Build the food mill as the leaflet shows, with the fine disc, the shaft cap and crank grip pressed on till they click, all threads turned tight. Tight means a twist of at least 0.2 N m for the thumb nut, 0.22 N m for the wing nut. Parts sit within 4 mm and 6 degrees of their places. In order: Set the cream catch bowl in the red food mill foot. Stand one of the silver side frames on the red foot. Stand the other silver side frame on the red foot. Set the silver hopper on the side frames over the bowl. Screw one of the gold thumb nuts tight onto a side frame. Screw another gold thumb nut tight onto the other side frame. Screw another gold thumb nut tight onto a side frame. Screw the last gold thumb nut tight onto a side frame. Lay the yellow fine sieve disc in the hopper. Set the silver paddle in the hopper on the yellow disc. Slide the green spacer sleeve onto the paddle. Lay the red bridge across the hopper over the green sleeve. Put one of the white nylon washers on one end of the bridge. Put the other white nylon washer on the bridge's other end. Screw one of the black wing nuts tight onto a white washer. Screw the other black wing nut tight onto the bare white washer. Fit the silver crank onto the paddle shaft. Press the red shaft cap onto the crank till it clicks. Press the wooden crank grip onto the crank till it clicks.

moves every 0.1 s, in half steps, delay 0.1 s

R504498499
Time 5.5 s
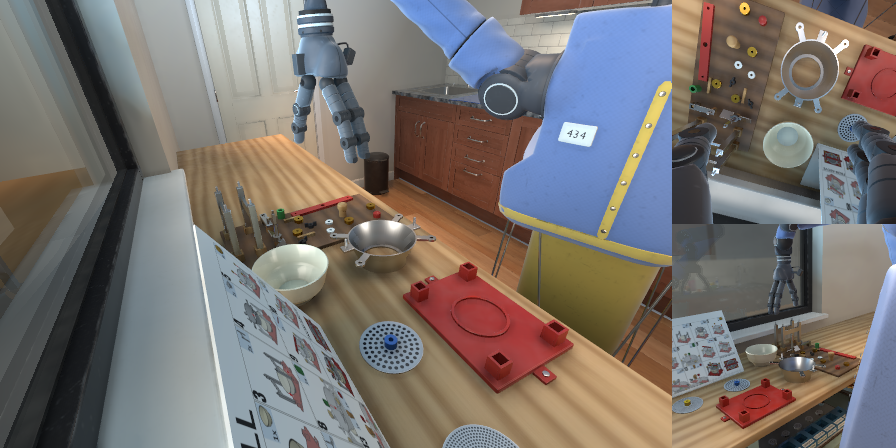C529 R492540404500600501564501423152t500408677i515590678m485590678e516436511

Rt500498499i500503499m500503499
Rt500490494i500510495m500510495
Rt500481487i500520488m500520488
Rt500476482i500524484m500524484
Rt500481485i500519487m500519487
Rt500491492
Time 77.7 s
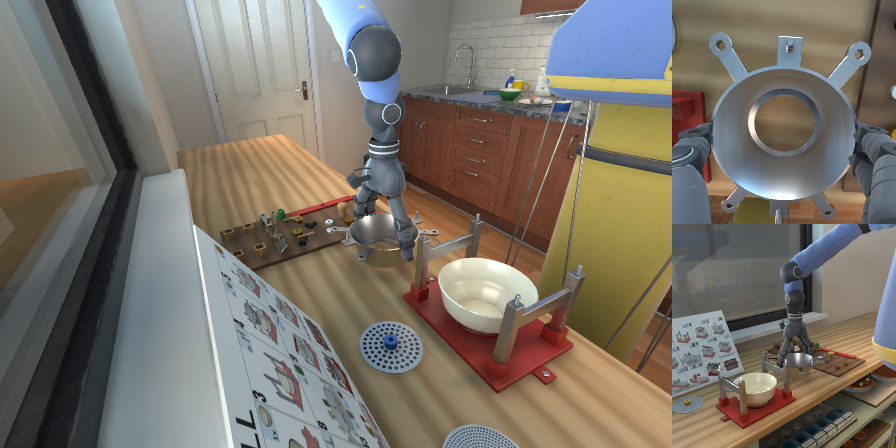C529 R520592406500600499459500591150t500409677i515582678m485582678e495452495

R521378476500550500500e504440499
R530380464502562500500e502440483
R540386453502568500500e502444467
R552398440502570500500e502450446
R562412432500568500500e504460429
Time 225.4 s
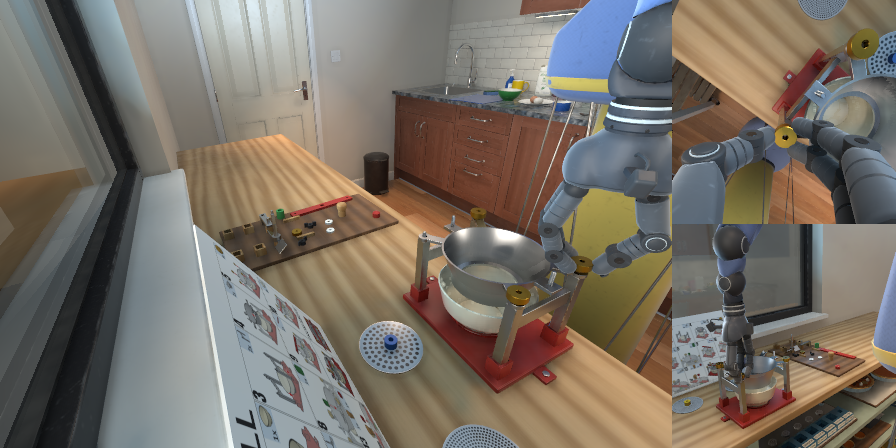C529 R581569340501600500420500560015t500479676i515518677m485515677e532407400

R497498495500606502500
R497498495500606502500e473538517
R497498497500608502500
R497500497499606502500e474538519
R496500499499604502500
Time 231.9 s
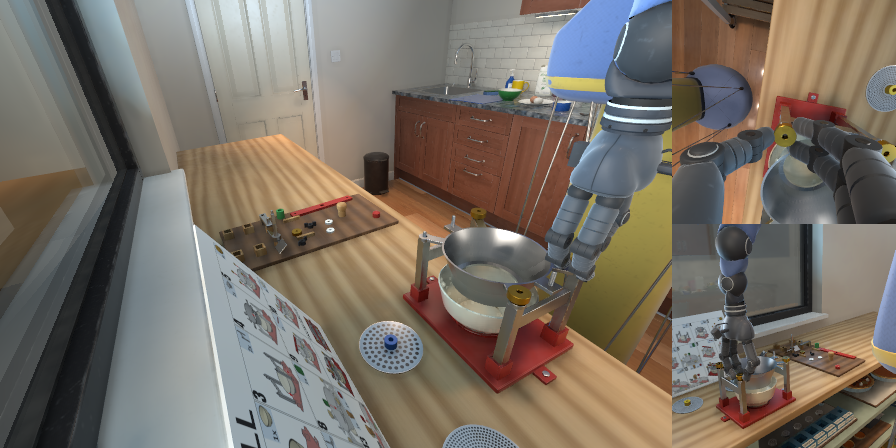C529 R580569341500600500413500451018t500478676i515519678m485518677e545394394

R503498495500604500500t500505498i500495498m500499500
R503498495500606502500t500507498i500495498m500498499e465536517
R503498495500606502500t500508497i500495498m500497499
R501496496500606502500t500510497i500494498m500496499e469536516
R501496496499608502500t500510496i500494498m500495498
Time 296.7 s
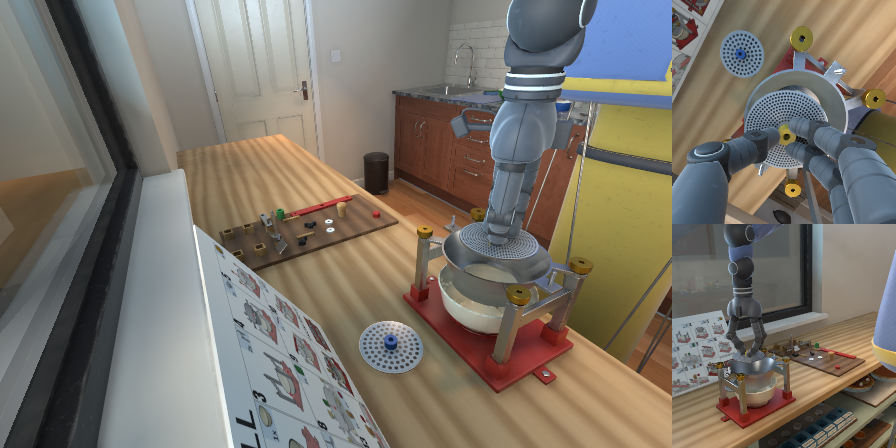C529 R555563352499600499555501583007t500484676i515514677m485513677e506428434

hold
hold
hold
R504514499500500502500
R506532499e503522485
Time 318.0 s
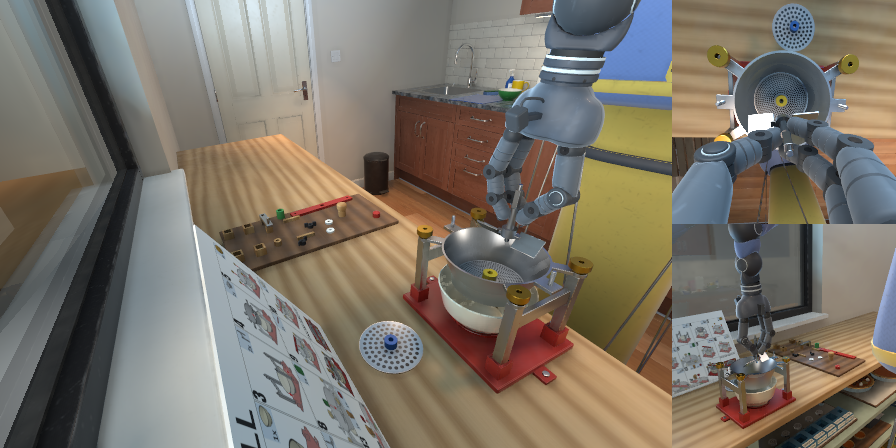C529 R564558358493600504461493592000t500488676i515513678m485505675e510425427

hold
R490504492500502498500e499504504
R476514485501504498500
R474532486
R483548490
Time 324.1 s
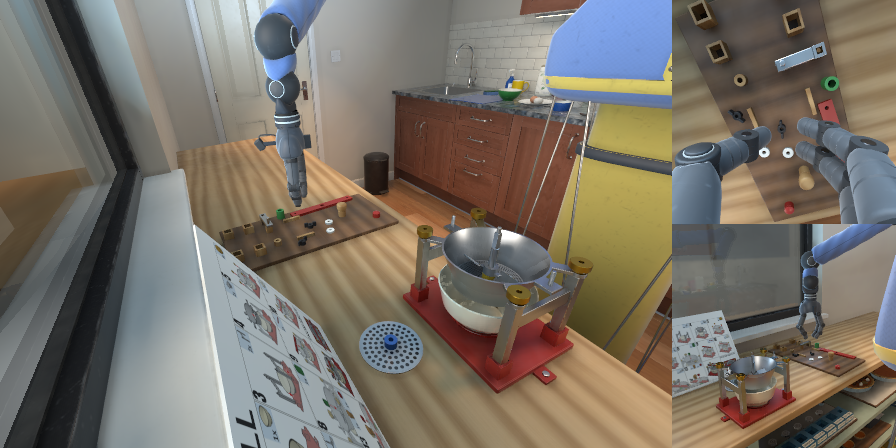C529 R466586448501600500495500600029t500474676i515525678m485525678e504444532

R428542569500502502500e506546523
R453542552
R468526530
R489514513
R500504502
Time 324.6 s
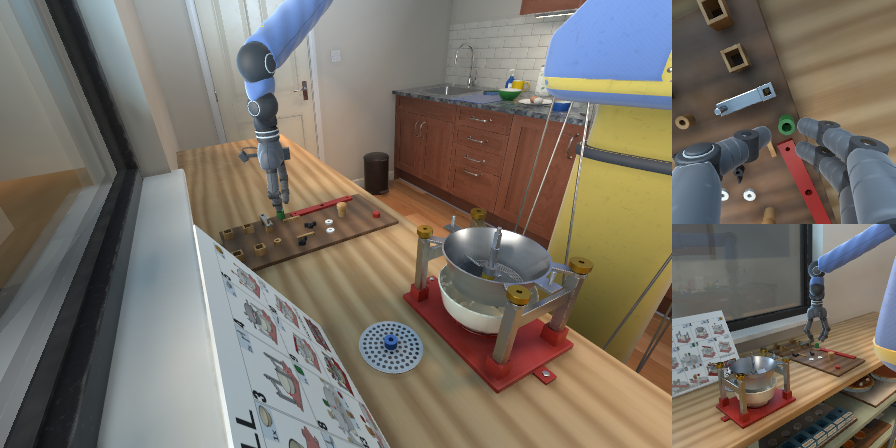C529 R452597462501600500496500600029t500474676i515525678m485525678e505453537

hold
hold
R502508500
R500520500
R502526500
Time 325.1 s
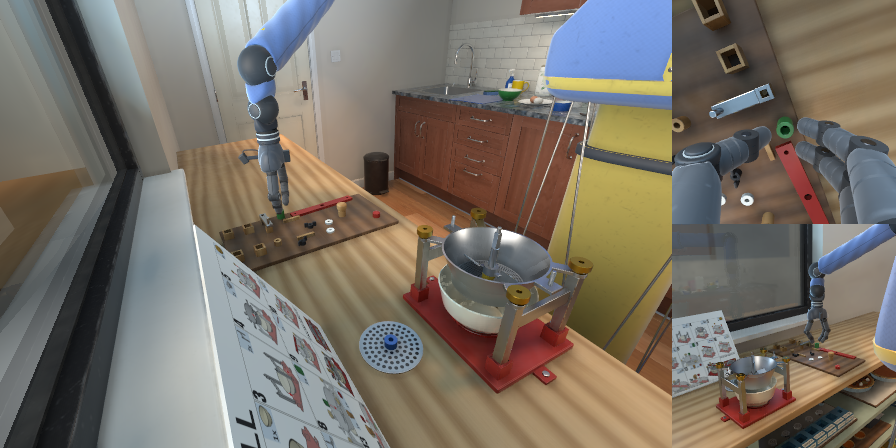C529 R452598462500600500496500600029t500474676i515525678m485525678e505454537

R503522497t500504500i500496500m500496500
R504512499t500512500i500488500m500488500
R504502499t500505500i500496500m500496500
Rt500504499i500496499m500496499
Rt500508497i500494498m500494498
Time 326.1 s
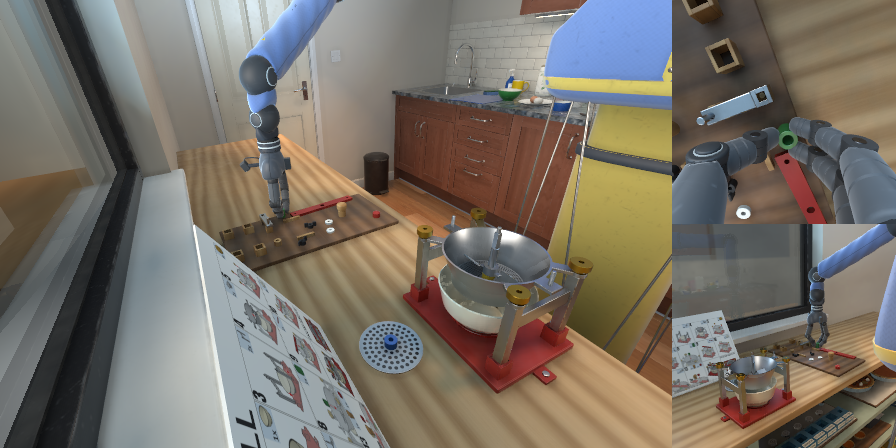C529 R452603462500600500496500600009t500484675i515515677m485516677e505456535

R505476497m500490496
R512458491
R534442471
R558438449e497476497
R575438433500496500500e495474487
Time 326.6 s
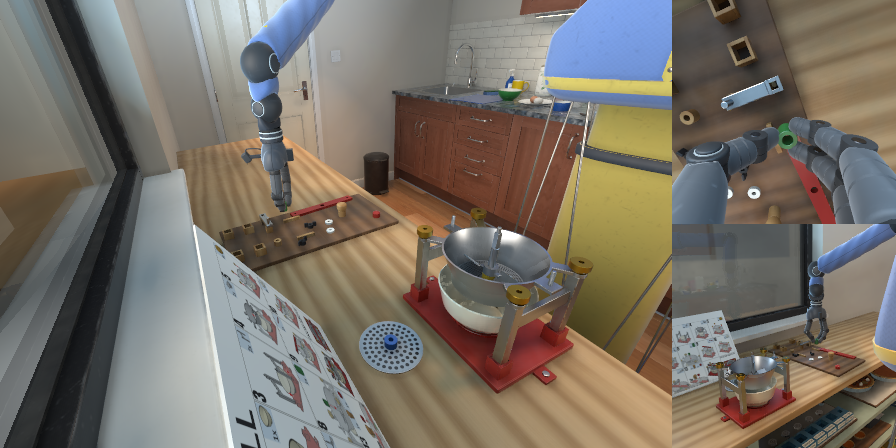C529 R456595458500600500496500600009t500484675i515515677m485516677e505454537

R584442422500492500500e491474480
R590446419500490500500
R591448417500490498500
R594454420501488498500
R592452419500488498500e486482448
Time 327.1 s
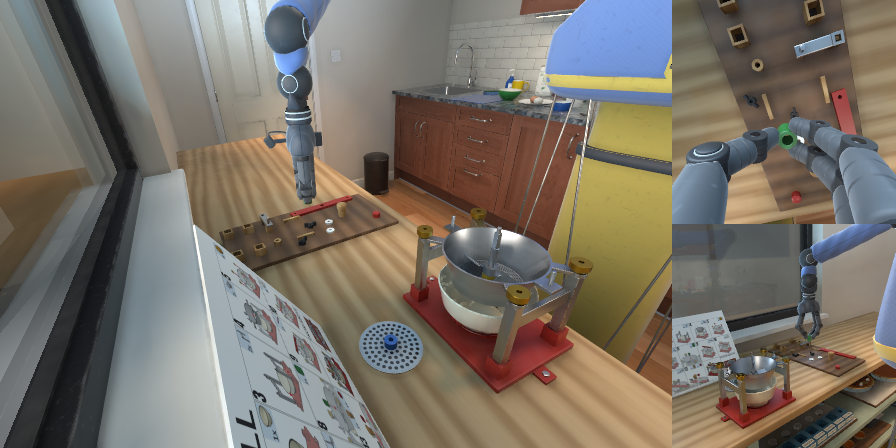C529 R477581438499600499489501599009t500484675i515515677m485516677e504447532

R594456418500488498500e484482440
R594458418500488498500e483482438
R593454416500486500500
R594462418502488500500
R595462416500488498500
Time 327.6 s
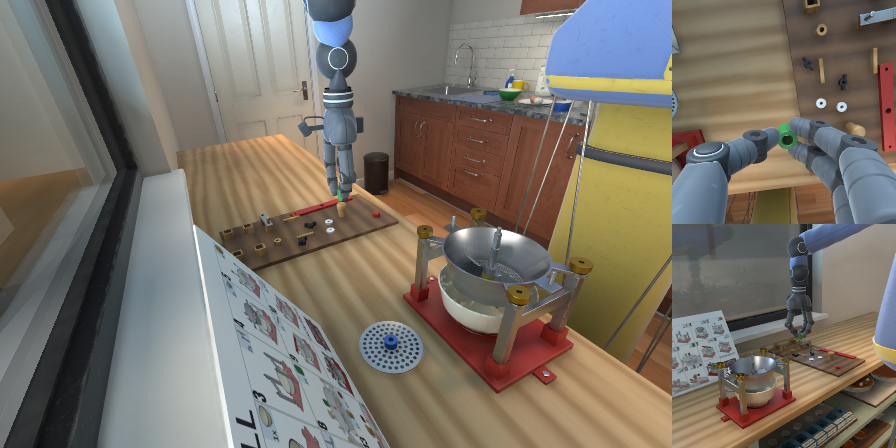C529 R501570417499600499477500597009t500484675i515515677m485516677e499441516

R593462416500488498500e488482416
R594462418500488498500e492478405
R596462418500488498500e494480405
R595462416500488498500e497482402
R595466416500488500500
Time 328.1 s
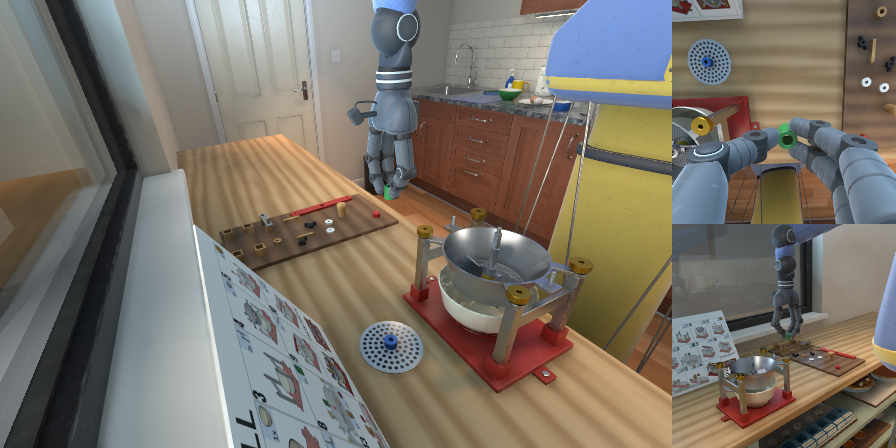C529 R524561395500600499467500595009t500484675i515515677m485516677e496436492

R595468416500488500500
R595468416500488498500
R595472416500490498500e516488387
R595474416500492500500e522480384
R590478421500494500500e532456385
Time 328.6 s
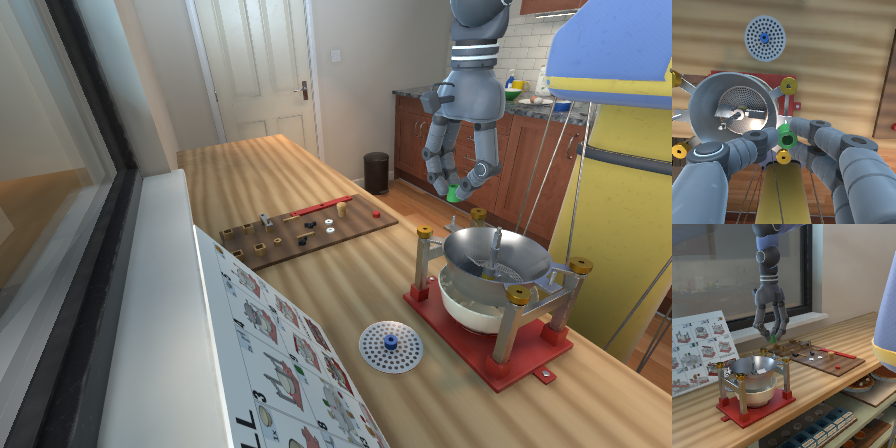C529 R548553372500600500458500591009t500484675i515515677m485516677e498432462

R580486430e534456401
R562494448
R541502466
R519504485
hold
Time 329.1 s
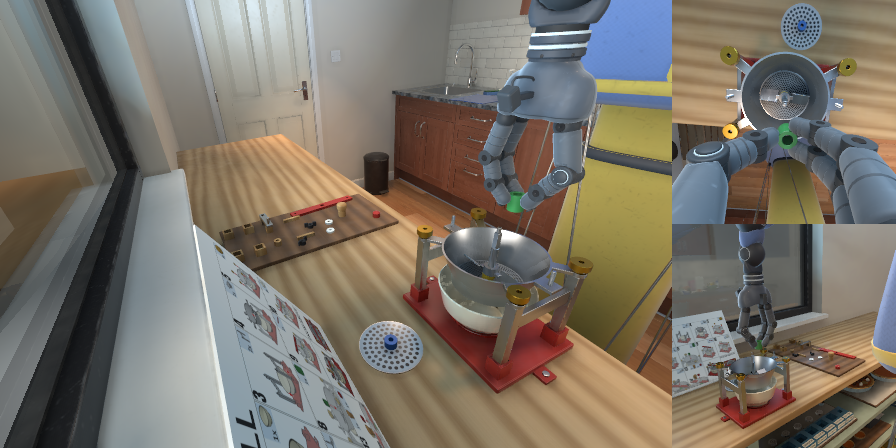C529 R564552358500600500456500590009t500484675i515515677m485516677e506425437

hold
hold
hold
hold
hold
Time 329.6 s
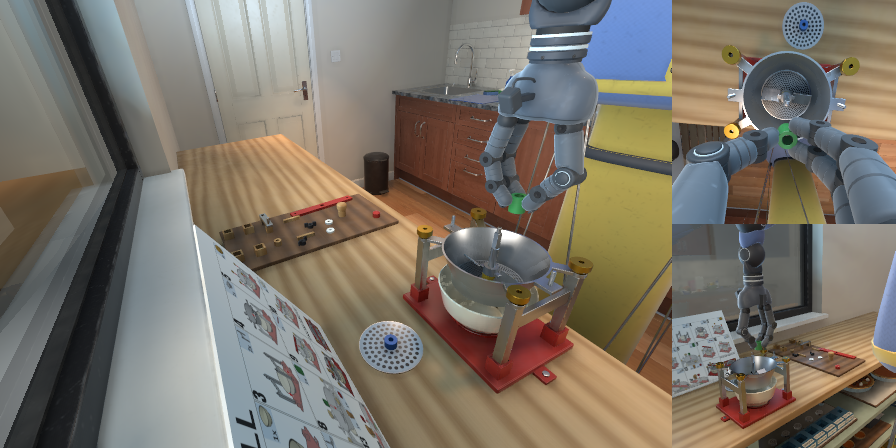C529 R564552358500600500456500590009t500484675i515515677m485516677e506425437

R504498499
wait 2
R483502488503500503500
R466504477505500505500
R468512477505500505500
R480518484
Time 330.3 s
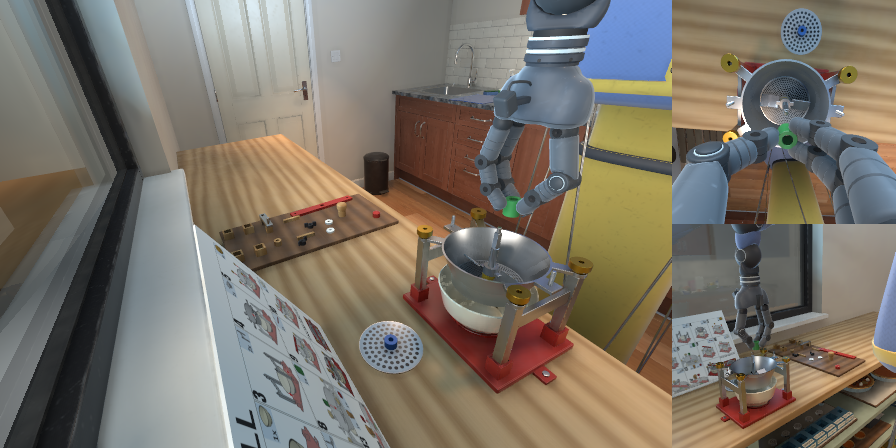C529 R560553356498600501456498590009t500484675i515515677m485516677e507425435

R492514494
R500504498500500502500
hold
hold
hold
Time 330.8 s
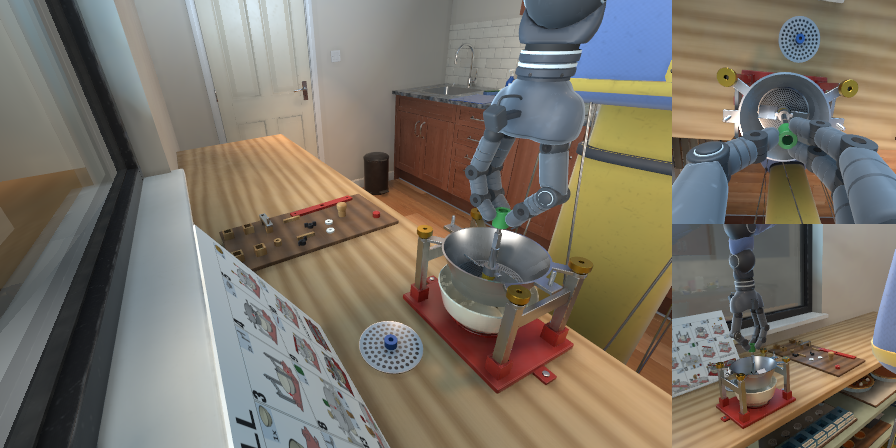C529 R557556354497600503456496590009t500484675i515515677m485516677e507427433

R504500499
R504502499
R504504501
R502504500
R502504500
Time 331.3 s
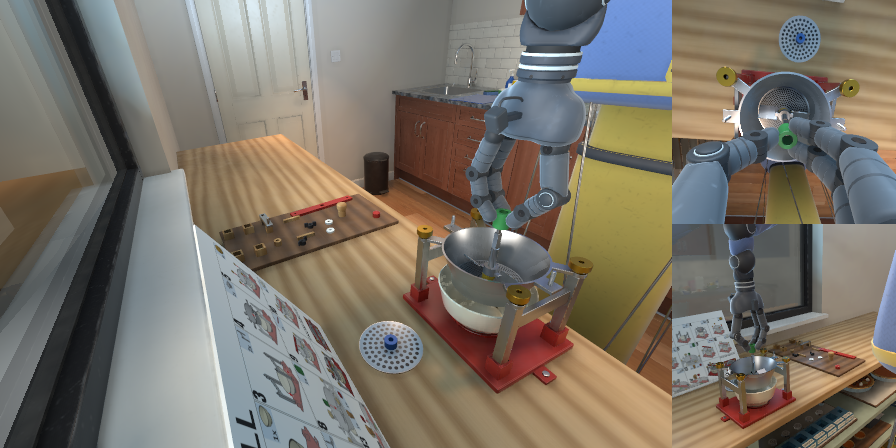C529 R557556354497600503456496590009t500484675i515515677m485516677e507427432

R504504499
R504506499
R504508499
R504508499
R504508499
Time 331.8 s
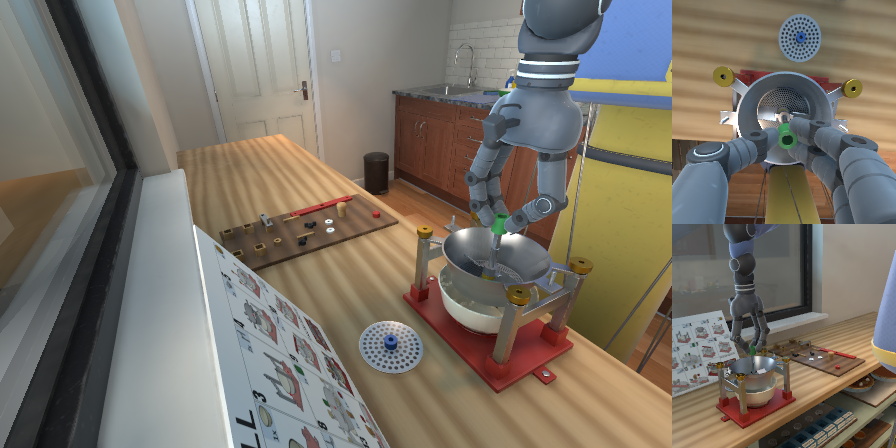C529 R557559354497600503456496590009t500484675i515515677m485516677e507429432

R504510499
R504510499
R502510500
R502510500e501502498
R502510501e501502498
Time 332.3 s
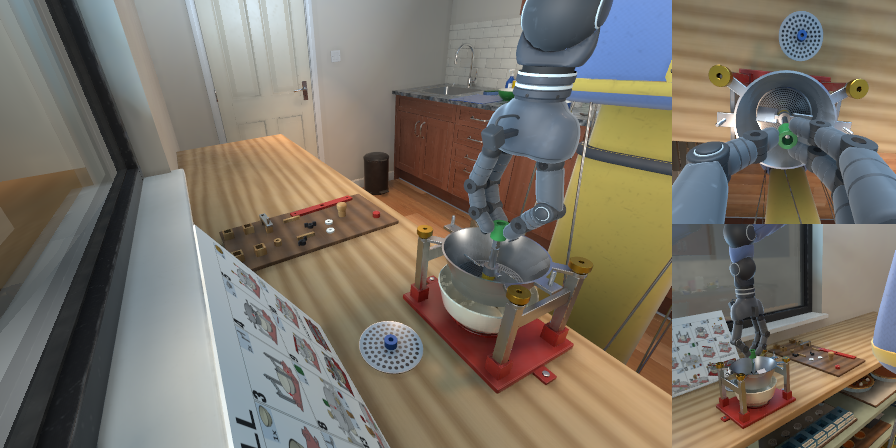C529 R557562354497600503456496590009t500484675i515515677m485516677e507431431

R504508501e498508500
R504508501
R502510500
R502510500
R502510500
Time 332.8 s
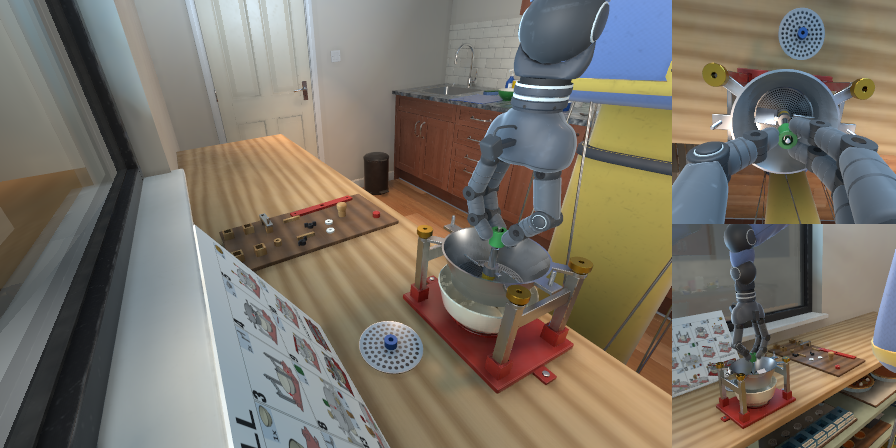C529 R557565354497600503456496590009t500484675i515515677m485516677e507432431

R504510499
R504510499
R504508499
R504508499
R504510499
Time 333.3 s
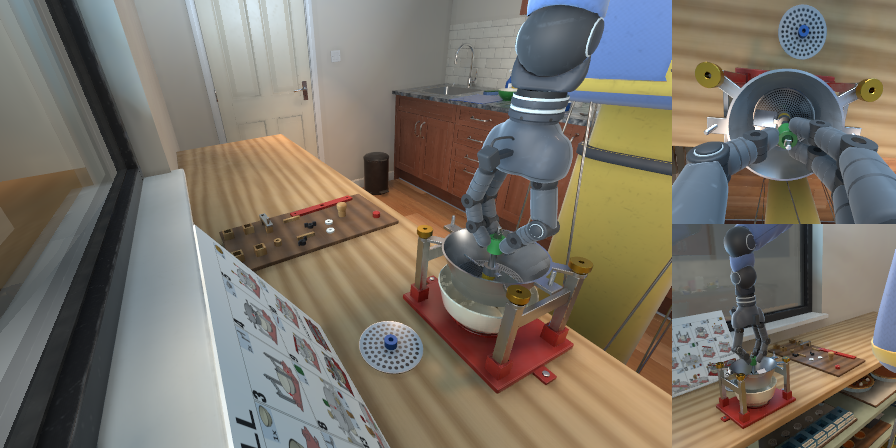C529 R557568354497600503456496590009t500484675i515515677m485516677e507434430

R504510499
R502510500
R502510500
R504510501
R504508499
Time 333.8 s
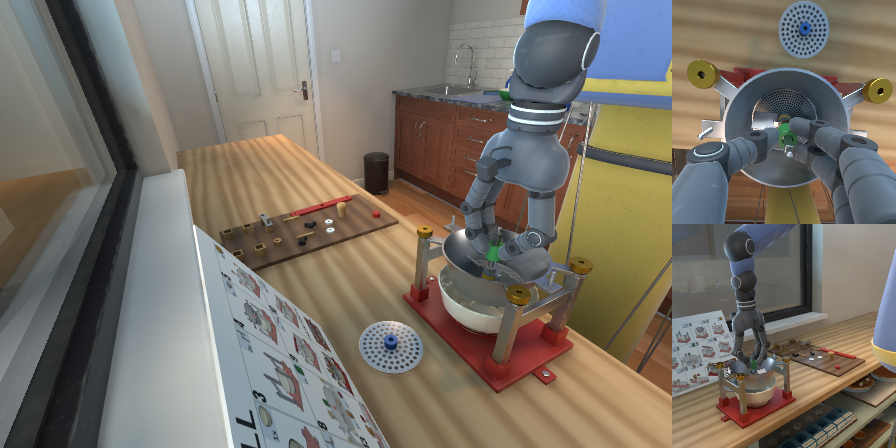C529 R557571354497600503456496590009t500484675i515515677m485516677e507437430

R504508499
R502510500
R502508500
R502506500
R504504499
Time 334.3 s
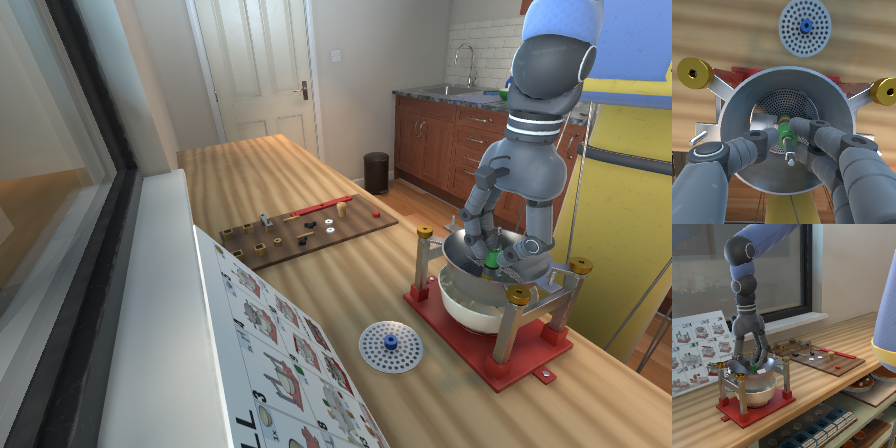C529 R557574354497600503456496590009t500484675i515515677m485516677e507439429

R504502501
R504500499
hold
hold
hold
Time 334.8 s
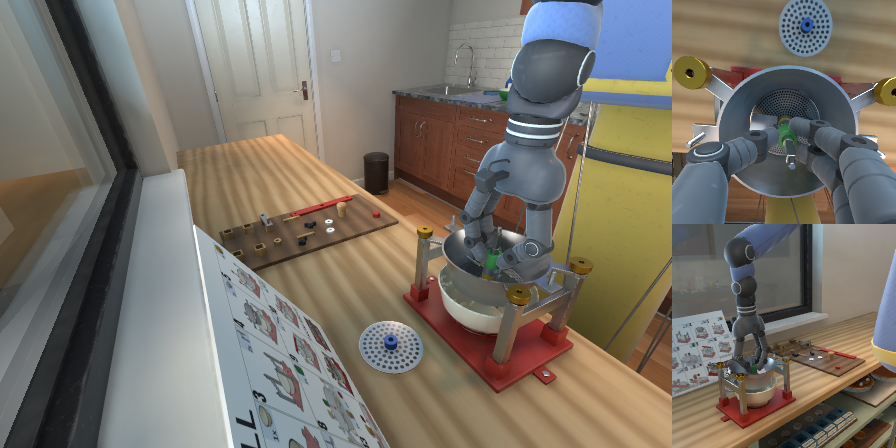C529 R557575354497600503456496590009t500484675i515515677m485516677e507440429

Rt500505498i500496498m500495498
R502496500t500501500i500499500m500499500
Rt500498500i500501500m500501500
R504492499t500497500i500503500m500503500
R504472501t500497500i500504500m500504500
R502450501t500497500i500504500m500504500
R502430500i500504500
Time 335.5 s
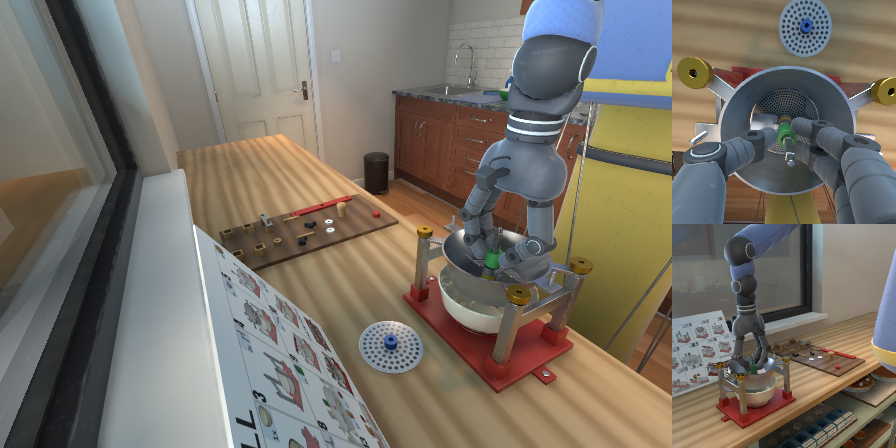C529 R557573354497600503456496590015t500480676i515518677m485519678e507438429

R504424499t500497500m500502500e502446516
R504442499497500497500i500502500
R502468500494498493500i500502500m500501500
R500488500t500499501i500501501
Rt500499501
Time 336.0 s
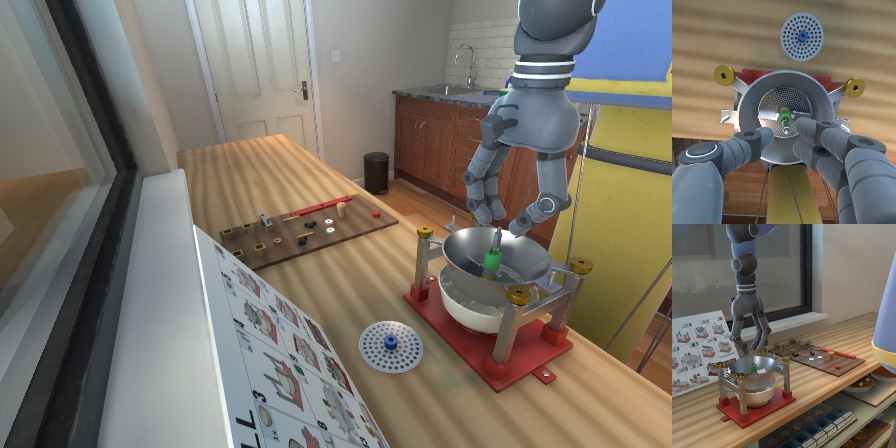C529 R557558354499600500456499590023t500477676i515522677m485522678e506429435

hold
R506498499m500501500
hold
hold
hold
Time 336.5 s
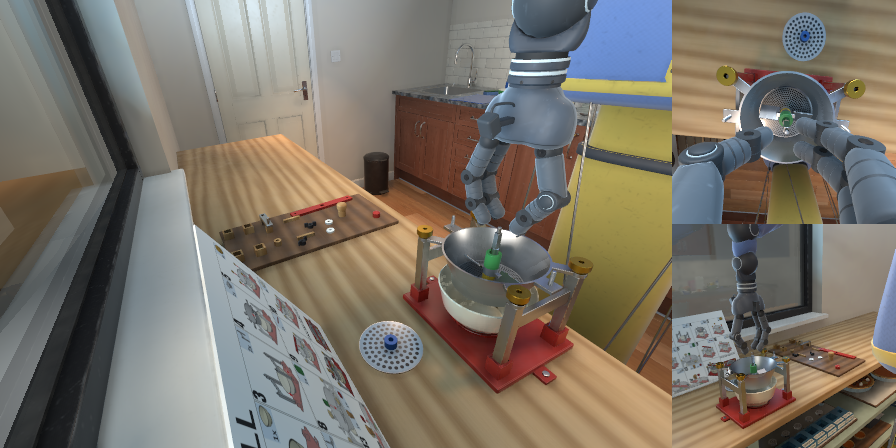C529 R557558354500600500455500590024t500476677i515523678m485523678e506429436

R502498501
hold
hold
hold
Rt500496501i500504501m500503502
Rt500480506i500520505m500519506
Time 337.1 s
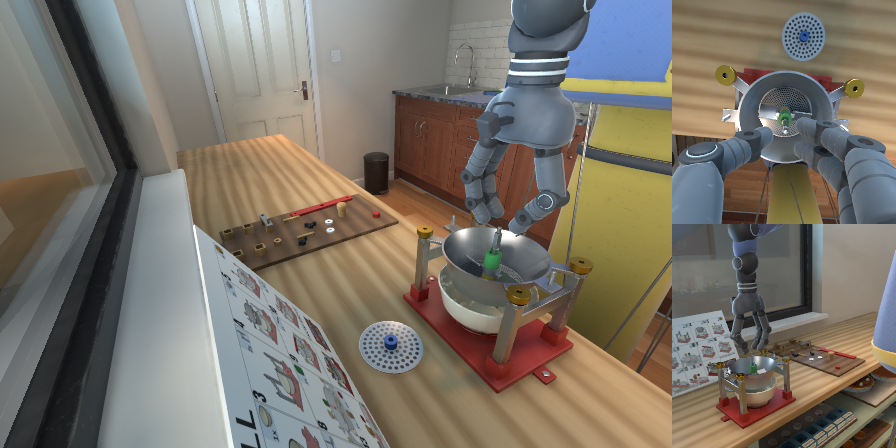C529 R557558354500600500456500590025t500476677i515523678m485523678e505429436

Rt500456506i500540505m500543506
Rt500447500i500556499m500551500
Rt500454494i500543496m500546494
Rt500474494i500529494m500528494
Rt500488496m500514496
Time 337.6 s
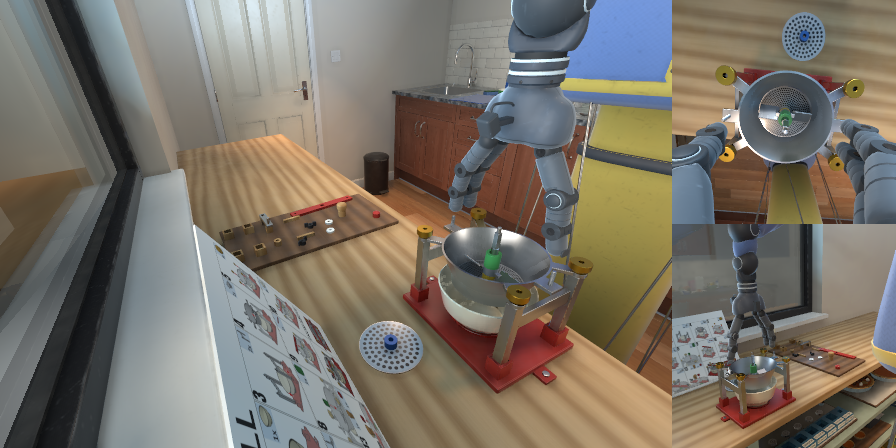C529 R557558354500600500456500590145t500415679i515582681m485582681e505429436

hold
hold
R503488503
R500478508t500504500i500496500m500496500
R492474518t500512500i500488500m500488500
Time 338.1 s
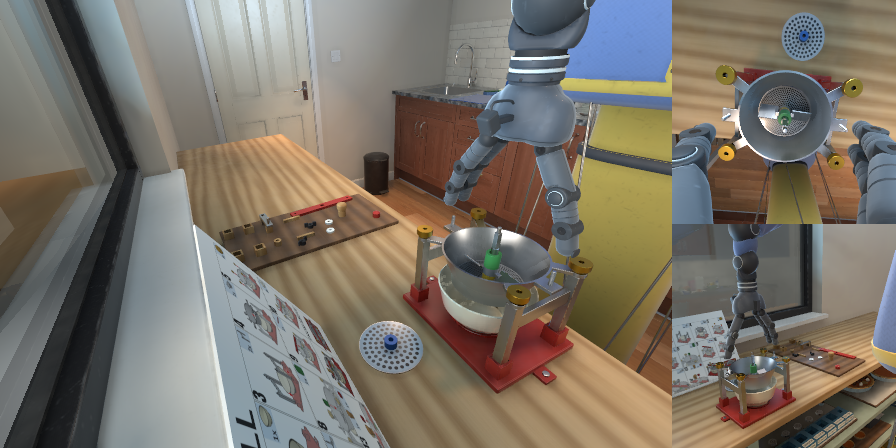C529 R557557355500600500455500590152t500408677i515590678m485590678e505428437

R483474531t500511500m500489500
R472480546t500510499i500490499m500490499
R466488557t500507499i500490499m500490499
R462496565t500506500i500489500m500489500
R460500567502500501500t500506500i500488500m500488500e484498572
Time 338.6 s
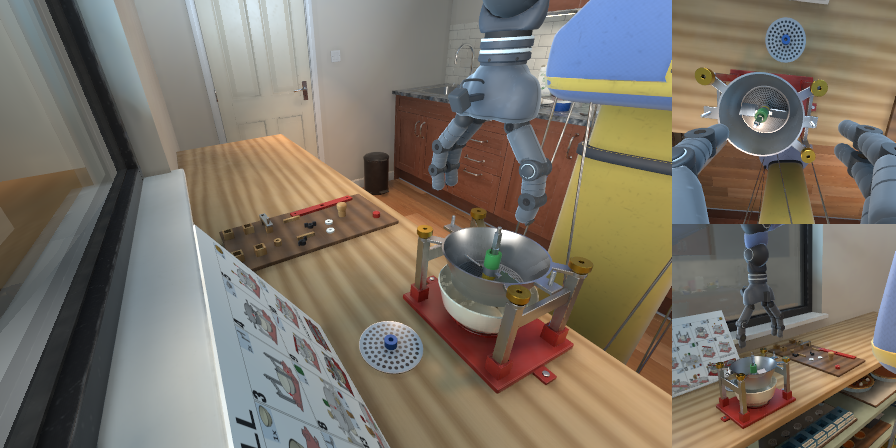C529 R550552366500600500456500590125t500424677i515572678m485572678e502425449

R460504567t500507500i500488500m500488500e487494573
R462506565t500508500i500488500m500488500e488502573
R462510567504500501500t500508500i500488500m500488500
R462512567504498501500t500508500i500488500m500488500
R462514567t500509500i500488495m500488495
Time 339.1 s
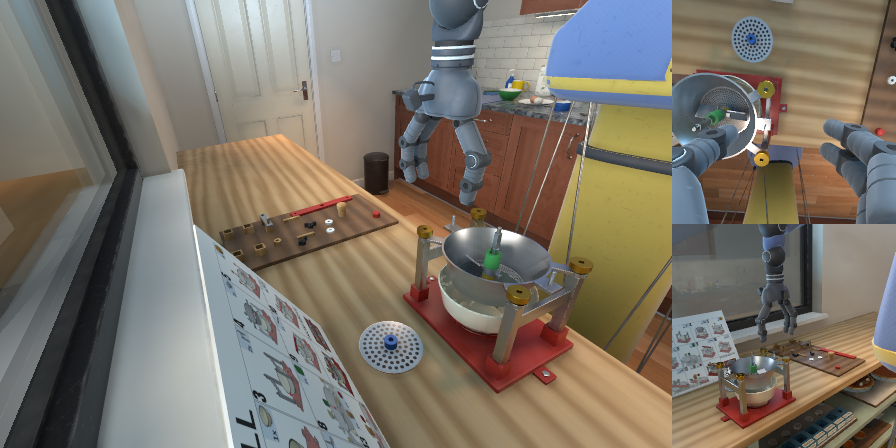C529 R539554384499600501455498589095t500435677i515553678m485553678e499425468

R460514565502498501500t500509500i500488490m500488490
R460514565t500510500i500487483m500487483e498508570
R462516565503500503500t500509500i500489487m500489487
R464516564503500503500t500511493i500496493m500496493
R462518565t500512488i500497498m500497498
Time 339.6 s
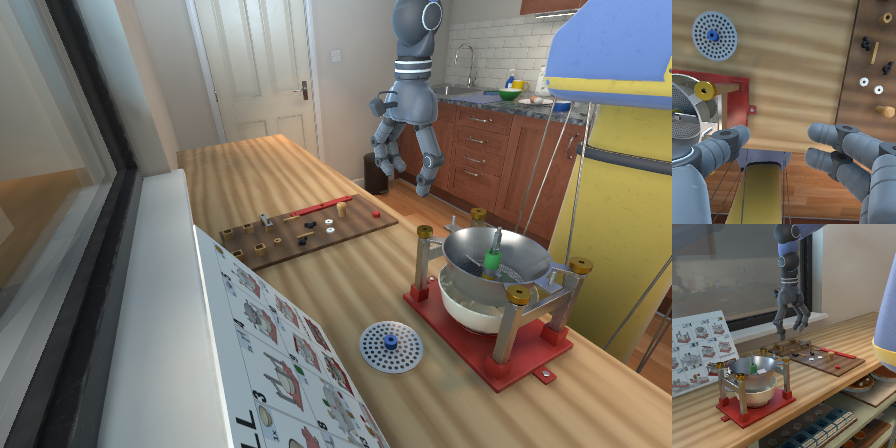C529 R528559401498600503454496589060t500450677i515533661m485533661e497427486

R462520565504498501500t500512484i500497499m500497499
R462520565t500512488m500497500e505512565
R464520564t500504500m500498500e507510566
R462520565502500501500t500496504i500499500
R462520565503500503500t500500498
